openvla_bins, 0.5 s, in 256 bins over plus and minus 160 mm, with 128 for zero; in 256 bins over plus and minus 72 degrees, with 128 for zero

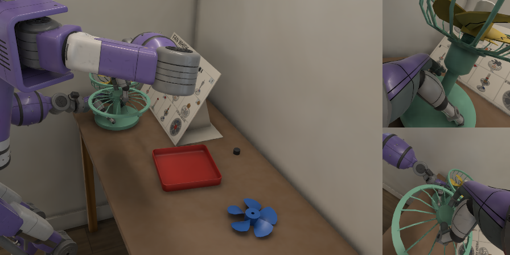R -223 -98 1265, -7 84 54, -47 -50 73, 24, tips 17 20 107, 17 73 108, 6 45 62, -10 43 55. L -277 -62 1527, 83 51 22, -22 66 -72, 96, tips 18 13 123, 21 -106 124, 4 -106 125, -13 -108 121. Base. Camera 822, 7 -84 -53

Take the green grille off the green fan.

122 191 168 130 113 119 23 128 128 128 128 128 128 128 128 128 128 128 128 128 128 128 128 128 128 235 128 128 128 128 128 128 128 128 128 128 128 128 128 128 128
